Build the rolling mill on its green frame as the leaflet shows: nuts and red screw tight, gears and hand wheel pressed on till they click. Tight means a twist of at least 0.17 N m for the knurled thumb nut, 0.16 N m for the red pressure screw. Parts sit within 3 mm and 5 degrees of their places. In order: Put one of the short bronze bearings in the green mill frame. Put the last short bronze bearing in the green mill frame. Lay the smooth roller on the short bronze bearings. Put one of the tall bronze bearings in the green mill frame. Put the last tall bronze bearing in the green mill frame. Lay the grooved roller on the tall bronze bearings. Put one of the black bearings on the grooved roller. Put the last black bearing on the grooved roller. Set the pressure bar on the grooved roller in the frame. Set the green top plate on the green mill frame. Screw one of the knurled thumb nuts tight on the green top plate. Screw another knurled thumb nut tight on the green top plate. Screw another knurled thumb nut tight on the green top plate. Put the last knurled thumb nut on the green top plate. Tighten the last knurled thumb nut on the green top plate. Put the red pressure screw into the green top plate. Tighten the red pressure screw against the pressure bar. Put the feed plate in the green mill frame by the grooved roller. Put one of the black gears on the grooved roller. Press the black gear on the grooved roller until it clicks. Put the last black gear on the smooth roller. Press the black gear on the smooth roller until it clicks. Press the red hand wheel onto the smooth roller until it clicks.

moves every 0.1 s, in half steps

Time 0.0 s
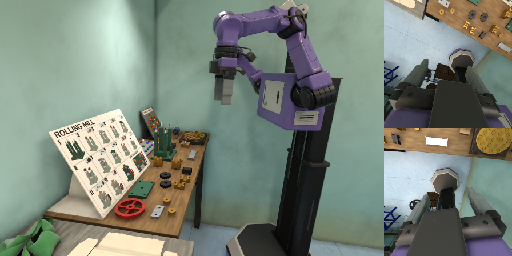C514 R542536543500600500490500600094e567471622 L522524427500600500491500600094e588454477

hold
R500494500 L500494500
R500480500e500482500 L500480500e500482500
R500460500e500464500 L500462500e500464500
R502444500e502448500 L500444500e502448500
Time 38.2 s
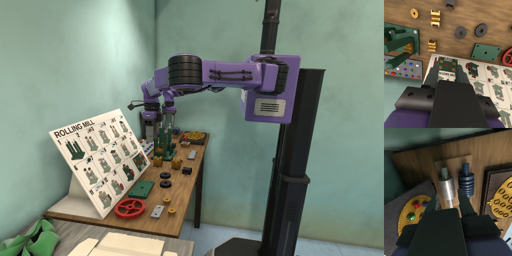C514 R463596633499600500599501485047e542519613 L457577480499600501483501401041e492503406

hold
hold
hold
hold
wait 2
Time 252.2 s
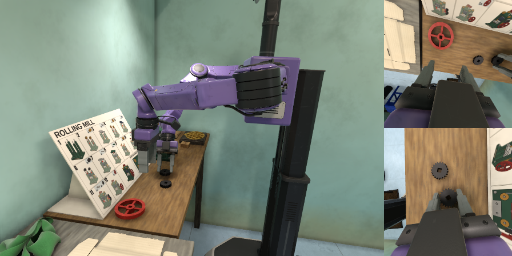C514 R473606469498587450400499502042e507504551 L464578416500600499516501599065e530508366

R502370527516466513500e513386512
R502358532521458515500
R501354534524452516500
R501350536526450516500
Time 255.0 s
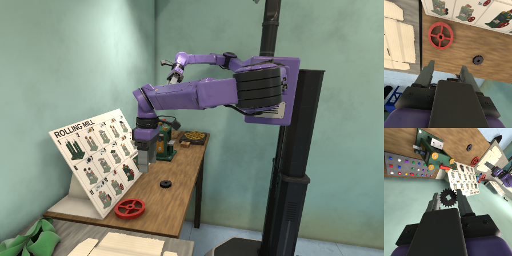C514 R467532549471575441550460423042e558484619 L464578416500600499516501599065e530508366

R504642531474452521500
R506644530474452521500
R506644530474452521500
R506644530473452519500
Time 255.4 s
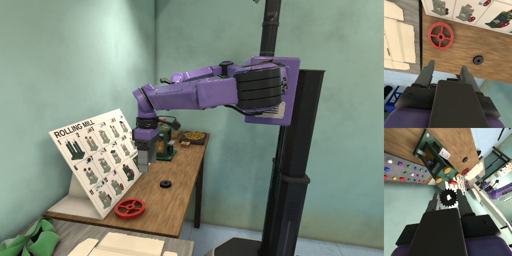C514 R468554554481564425572457446042e555497621 L464578416500600499516501599065e530508366

R507642529473452519500
R507642529476452520500
R507634523478456520500
R504624516481464516500
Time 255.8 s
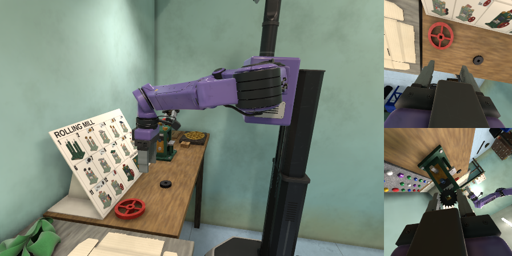C514 R469576558497552414587459472042e544510617 L464578416500600499516501599065e530508366

R502600499487476511500
R499574486
R500544483497494503500 L502500499
hold
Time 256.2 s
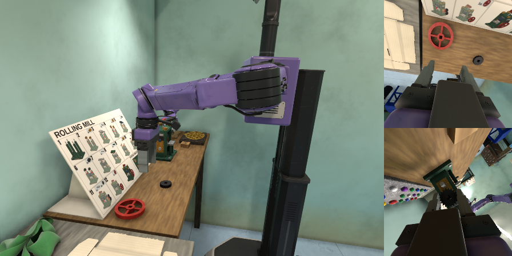C514 R469590557504546412591462484042e537519611 L464578416500600499516501599065e530508366

R500508496
hold
hold
hold
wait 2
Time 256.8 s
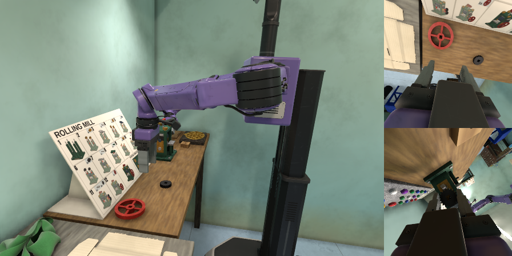C514 R469591557504546411591462485042e536519610 L464578416500600499516501599065e530508366

hold
R499498498
R500496496501500502500
R499494492
R500492489
R499492487501500502500
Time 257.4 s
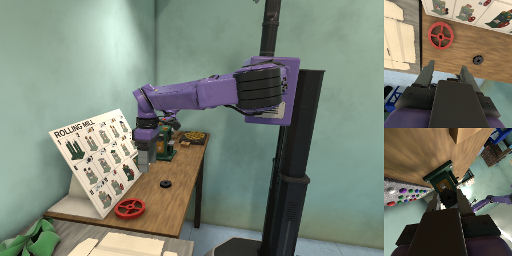C514 R469590556504547412591462484042e537519610 L464578416500600499516501599065e530508366

R497492488
R497494488501500502500
R499494487
R499494487499500503500
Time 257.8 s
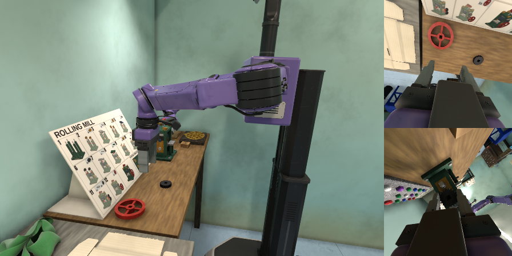C514 R468590554504547412592463484042e537518610 L464578416500600499516501599065e530508366

R499492487499500503500
R497492488
R497494488501500502500
R498498490
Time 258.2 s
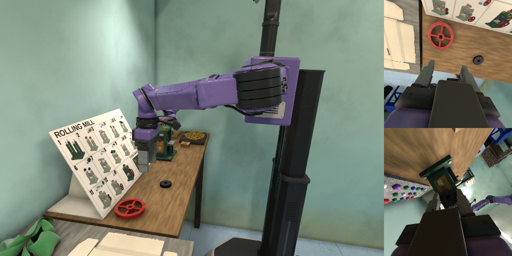C514 R468589552503547412592464484042e537518610 L464578416500600499516501599065e530508366

R499500492
R500500494
R500498494
R500498494
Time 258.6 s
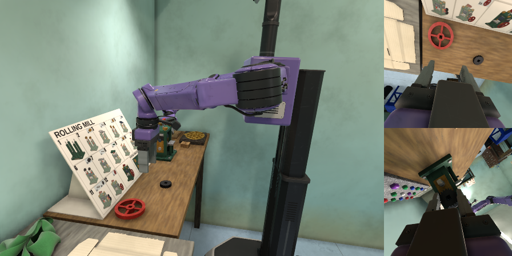C514 R468589551503547412592465484042e537518610 L464578416500600499516501599065e530508366

R500498494
R499500492
R500500489499500496500
R499498486
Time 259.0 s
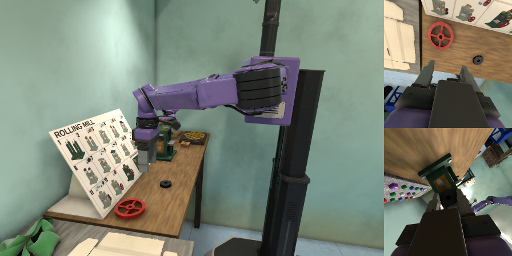C514 R468589550503547412592464484042e536518610 L464578416500600499516501599065e530508366

R498498484499500496500
R497498488
R499498492
hold
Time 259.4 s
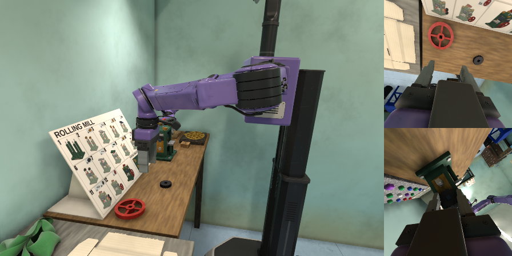C514 R467589548504547412592463484042e535518609 L464578416500600499516501599065e530508366

hold
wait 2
R500498500500500500511
hold
hold
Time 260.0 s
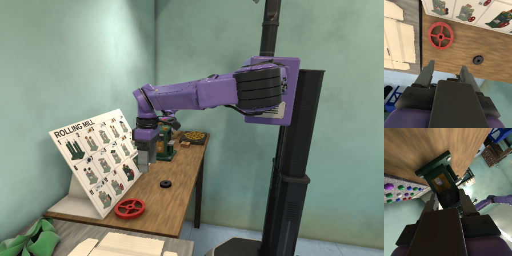C514 R467588548504547412592463484053e535518609 L464578416500600499516501599065e530508366

hold
R502502506
R503502512
R504500520
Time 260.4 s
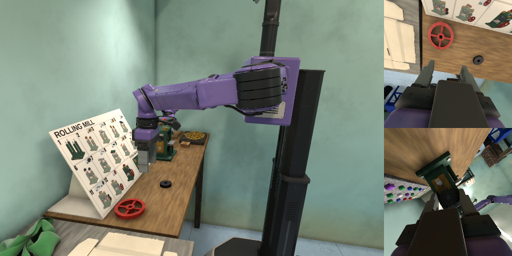C514 R468588549504547412592463484053e535518609 L464578416500600499516501599065e530508366

R506500526e501492504
R505500524
hold
hold
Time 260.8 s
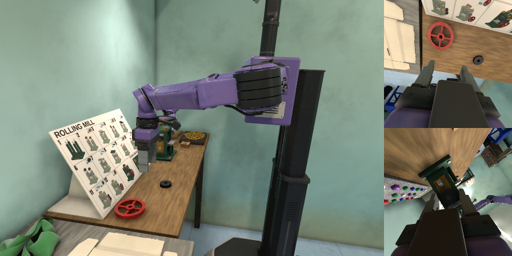C514 R468588552504547412592463484053e536517610 L464578416500600499516501599065e530508366

hold
R501502497500500500466
R503510492
R504512490
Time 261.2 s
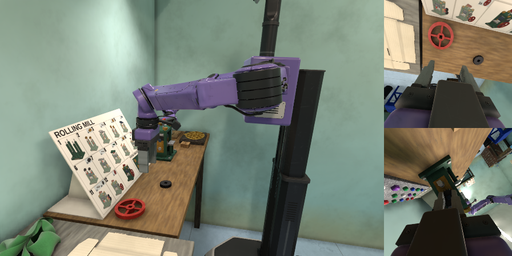C514 R468589551504547412592463484019e536517610 L464578416500600499516501599065e530508366

R505510491
hold
hold
R500500500
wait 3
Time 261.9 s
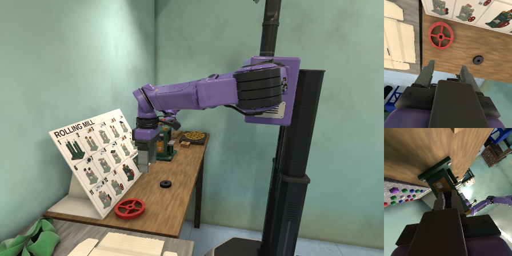C514 R469590551504547412592463484019e536518610 L464578416500600499516501599065e530508366

hold
R499500498
R500500496
R500500494
R499500492
R498500490
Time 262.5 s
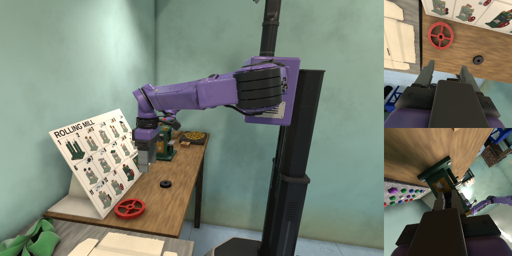C514 R469590550504547412591463484019e536518610 L464578416500600499516501599065e530508366

R497500488
R498500484
R497498482
R497498477
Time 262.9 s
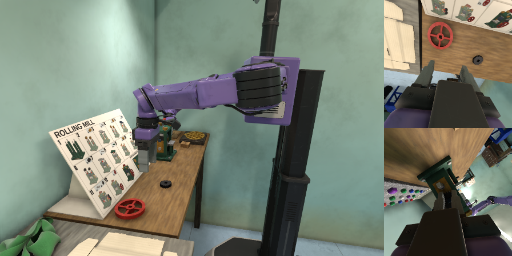C514 R468590549504547412591463484019e535518609 L464577417500600499516501599065e530508366

R496498474
R496498469
R496496463 L500502494
R495496461
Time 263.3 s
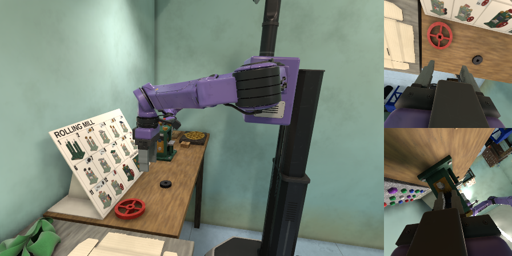C514 R468591549503547412591463483019e535518609 L464577417500600499517501599065e530508366

R500498494500500500500 B500500500
R501498493500498500500
L499504492
hold
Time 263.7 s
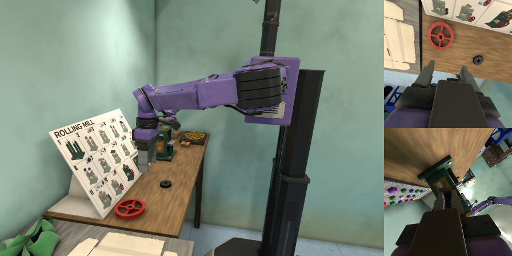C514 R468590549504548412592463484019e535518609 L464578416500600499516501599065e530508366

hold
hold
R502498495
R503498501
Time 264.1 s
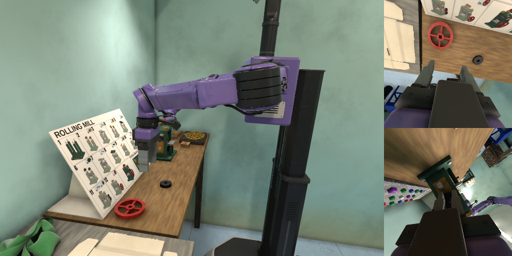C514 R468590549504548412592463484019e535518609 L464578417500600499516501599065e530508366

R503498503 L499500498
R502500506
R500500506498500501500 L500500500
hold
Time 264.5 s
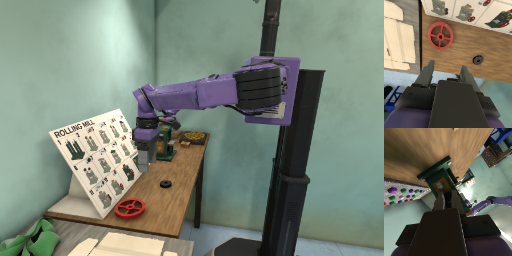C514 R469590550504547412592463484019e536518610 L464578416500600499516501599065e530508366

hold
hold
hold
R502500499500500500536
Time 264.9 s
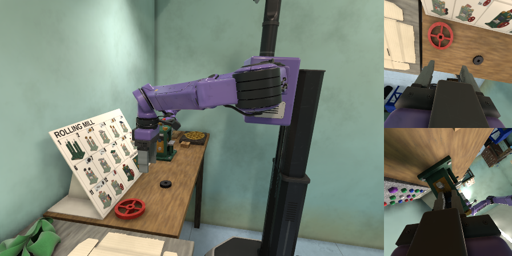C514 R469590550504547412592463484019e536518610 L464578416500600499516501599065e530508366

hold
hold
hold
hold
R498496494
